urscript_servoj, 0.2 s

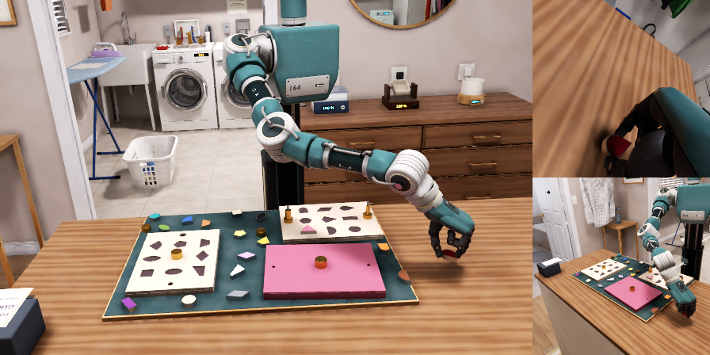R joints 62 0 -60 45 69 -57 -33, 656 142 923, -1 1 -100, 42 91 0, 12, tips 15 27 124, 16 64 125, 7 44 65, -10 41 58, -21 40 52. Torso joints 784. Base. Camera 1405 -462 1495, -89 24 -39, 27 96 -4
servoj([1.0736, -0.0059, -1.0403, 0.7917, 1.1983, -0.9892, -0.5676])
rq_move(222)
set_thumb([0.015, 0.027, 0.124])
set_index([0.016, 0.064, 0.125])
set_middle([0.007, 0.044, 0.065])
set_ring([-0.010, 0.041, 0.058])
set_little([-0.021, 0.040, 0.052])
set_torso([0.784])
set_base([0.000, 0.000, 0.0000])

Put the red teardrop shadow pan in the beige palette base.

servoj([1.0780, -0.0008, -1.0382, 0.8065, 1.1964, -1.0003, -0.5563])
rq_move(255)
set_thumb([0.016, 0.035, 0.123])
set_index([0.017, 0.056, 0.123])
set_middle([0.007, 0.044, 0.063])
set_ring([-0.011, 0.042, 0.056])
set_little([-0.020, 0.040, 0.052])
set_base([0.000, 0.000, 0.0002])
